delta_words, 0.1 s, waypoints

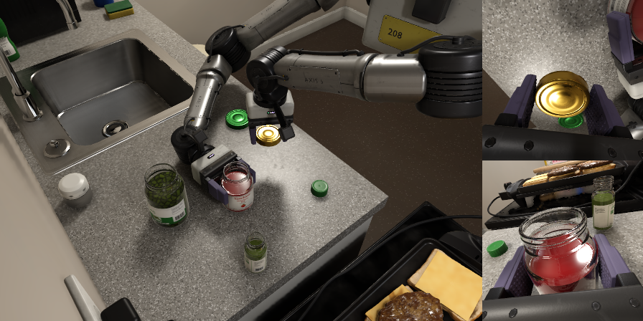R -27 685 553, 67 0 -74, -74 0 -67, 71. L 45 631 659, 0 100 0, -99 0 -10, 60. Base. Camera 740, -2 74 68, 100 3 0

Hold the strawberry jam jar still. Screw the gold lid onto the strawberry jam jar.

R right 0 tipaway 0 close 10 L left 33 up 43 near 47 ccw 9 close 10 B500500500
